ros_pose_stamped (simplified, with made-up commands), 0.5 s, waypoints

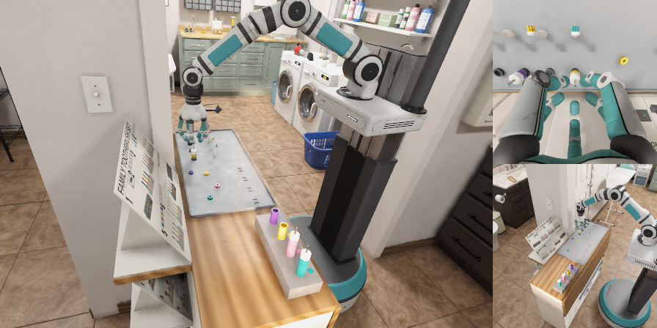R 686 -152 108, 0 1 -100, 85 52 0, 38, tips 0 -27 146, 25 -8 147, 16 22 147, -16 22 147, -26 -8 147. Base. Camera 902 851 632, -35 -77 -53, -93 37 9
pose: {position: {x: 0.6865, y: -0.1521, z: 0.1080}, orientation: {x: -0.489, y: -0.872, z: -0.001, w: 0.003}}
gripper: {position: 0.0383}
thumb: {thumb_x: 0.0000, thumb_y: -0.0269, thumb_z: 0.1462}
index: {index_x: 0.0254, index_y: -0.0084, index_z: 0.1468}
middle: {middle_x: 0.0157, middle_y: 0.0223, middle_z: 0.1470}
ring: {ring_x: -0.0164, ring_y: 0.0219, ring_z: 0.1468}
little: {little_x: -0.0257, little_y: -0.0082, little_z: 0.1465}
base: {forward: 0.0000, left: 0.0000, turn_left: 0.000}

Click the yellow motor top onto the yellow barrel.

pose: {position: {x: 0.6886, y: -0.1512, z: 0.0484}, orientation: {x: -0.490, y: -0.872, z: 0.000, w: 0.000}}
gripper: {position: 0.0385}
thumb: {thumb_x: 0.0000, thumb_y: -0.0268, thumb_z: 0.1460}
index: {index_x: 0.0253, index_y: -0.0083, index_z: 0.1468}
middle: {middle_x: 0.0160, middle_y: 0.0221, middle_z: 0.1463}
ring: {ring_x: -0.0168, ring_y: 0.0225, ring_z: 0.1459}
little: {little_x: -0.0261, little_y: -0.0082, little_z: 0.1464}
base: {forward: -0.0002, left: -0.0002, turn_left: 0.000}
